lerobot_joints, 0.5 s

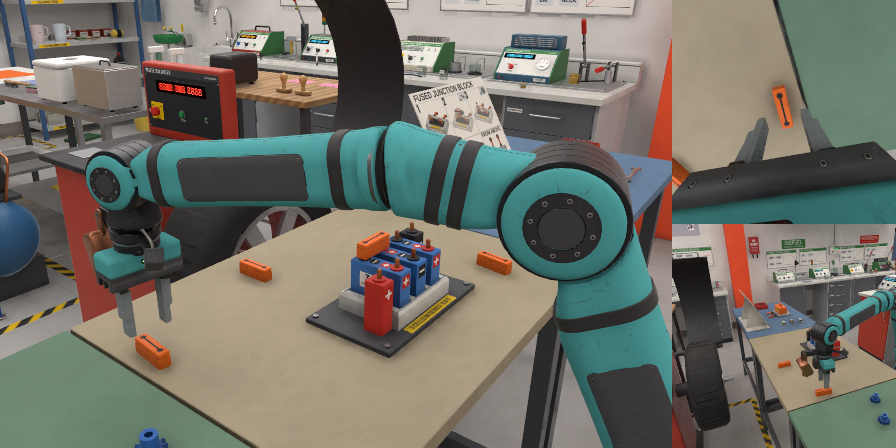R joints -32 20 78 0 82 22, 740 418 67, 0 0 -100, -16 99 0, 46. Camera -43 648 528, 75 -55 -37, -59 -81 0
{"j1.pos": -31.6, "j2.pos": 19.9, "j3.pos": 77.8, "j4.pos": 0.0, "j5.pos": 82.2, "j6.pos": 22.4, "grip.pos": 42}

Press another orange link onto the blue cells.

{"j1.pos": -31.5, "j2.pos": 20.1, "j3.pos": 81.0, "j4.pos": 0.0, "j5.pos": 78.8, "j6.pos": 22.3, "grip.pos": 42}
